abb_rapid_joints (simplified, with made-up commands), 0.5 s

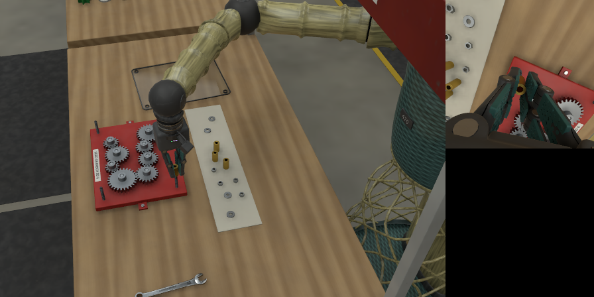R joints 88 29 96 88 89 95 -38, 821 -50 102, -1 1 -100, 99 12 -1, 13. Torso joints 620. Base. Camera 904 879 1090, -16 -69 -71, -98 22 0
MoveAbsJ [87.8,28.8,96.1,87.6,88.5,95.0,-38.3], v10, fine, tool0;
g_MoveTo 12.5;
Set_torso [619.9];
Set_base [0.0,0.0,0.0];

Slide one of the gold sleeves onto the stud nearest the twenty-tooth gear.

MoveAbsJ [87.2,28.9,95.6,87.8,88.0,94.1,-38.3], v30, fine, tool0;
g_MoveTo 9.5;
